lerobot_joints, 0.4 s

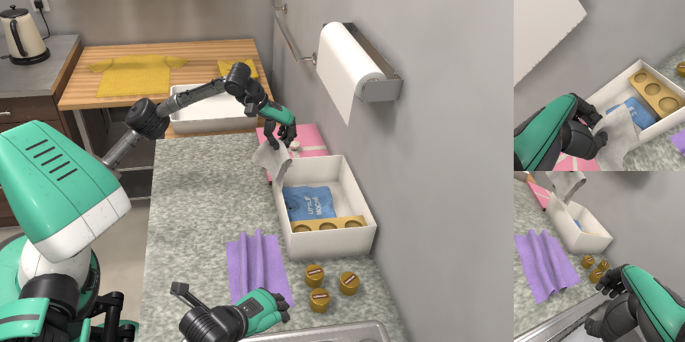R joints 145 75 -94 109 109 -63 2, 565 -231 125, 15 17 -97, 79 57 22, 49, tips 15 14 124, 21 79 125, 4 79 125, -13 80 121, -28 82 109. L joints 152 29 -94 58 93 -88 29, 678 191 249, 0 0 -100, -100 0 0, 1, tips 15 -40 122, 21 -55 124, 4 -57 124, -12 -53 122, -28 -55 109. Torso joints 72. Base. Camera 498 -669 890, 11 76 -64, 99 -13 0
{"right_j1.pos": 145.1, "right_j2.pos": 74.6, "right_j3.pos": -94.0, "right_j4.pos": 108.6, "right_j5.pos": 109.3, "right_j6.pos": -63.3, "right_j7.pos": 2.3, "right_grip.pos": 51, "right_thumb_x.pos": 15.2, "right_thumb_y.pos": 14.5, "right_thumb_z.pos": 124.1, "right_index_x.pos": 21.1, "right_index_y.pos": 78.9, "right_index_z.pos": 125.1, "right_middle_x.pos": 3.9, "right_middle_y.pos": 79.0, "right_middle_z.pos": 125.4, "right_ring_x.pos": -12.6, "right_ring_y.pos": 79.9, "right_ring_z.pos": 121.5, "right_little_x.pos": -27.7, "right_little_y.pos": 81.7, "right_little_z.pos": 109.4, "left_j1.pos": 151.8, "left_j2.pos": 29.0, "left_j3.pos": -94.4, "left_j4.pos": 57.9, "left_j5.pos": 93.5, "left_j6.pos": -88.4, "left_j7.pos": 28.6, "left_grip.pos": 1, "left_thumb_x.pos": 15.4, "left_thumb_y.pos": -40.1, "left_thumb_z.pos": 122.0, "left_index_x.pos": 21.0, "left_index_y.pos": -55.2, "left_index_z.pos": 124.1, "left_middle_x.pos": 4.1, "left_middle_y.pos": -57.0, "left_middle_z.pos": 124.3, "left_ring_x.pos": -12.3, "left_ring_y.pos": -53.0, "left_ring_z.pos": 121.8, "left_little_x.pos": -28.0, "left_little_y.pos": -55.1, "left_little_z.pos": 109.2, "t1.pos": 72.5, "forward.pos": 0.0, "left.pos": 0.0, "turn_left.pos": 0.0}

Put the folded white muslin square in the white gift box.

{"right_j1.pos": 145.1, "right_j2.pos": 74.5, "right_j3.pos": -94.0, "right_j4.pos": 108.6, "right_j5.pos": 109.2, "right_j6.pos": -63.3, "right_j7.pos": 2.3, "right_grip.pos": 52, "right_thumb_x.pos": 15.4, "right_thumb_y.pos": 14.8, "right_thumb_z.pos": 124.2, "right_index_x.pos": 21.1, "right_index_y.pos": 78.1, "right_index_z.pos": 125.1, "right_middle_x.pos": 3.9, "right_middle_y.pos": 78.3, "right_middle_z.pos": 125.3, "right_ring_x.pos": -12.6, "right_ring_y.pos": 80.0, "right_ring_z.pos": 121.5, "right_little_x.pos": -27.6, "right_little_y.pos": 81.7, "right_little_z.pos": 109.4, "left_j1.pos": 151.9, "left_j2.pos": 38.0, "left_j3.pos": -93.6, "left_j4.pos": 74.8, "left_j5.pos": 92.7, "left_j6.pos": -88.8, "left_j7.pos": 36.6, "left_grip.pos": 0, "left_thumb_x.pos": 15.8, "left_thumb_y.pos": -42.1, "left_thumb_z.pos": 121.4, "left_index_x.pos": 20.7, "left_index_y.pos": -53.8, "left_index_z.pos": 123.3, "left_middle_x.pos": 4.1, "left_middle_y.pos": -56.6, "left_middle_z.pos": 123.9, "left_ring_x.pos": -12.3, "left_ring_y.pos": -52.9, "left_ring_z.pos": 121.8, "left_little_x.pos": -27.9, "left_little_y.pos": -55.6, "left_little_z.pos": 109.2, "t1.pos": 72.5, "forward.pos": -0.1, "left.pos": 0.0, "turn_left.pos": 0.0}
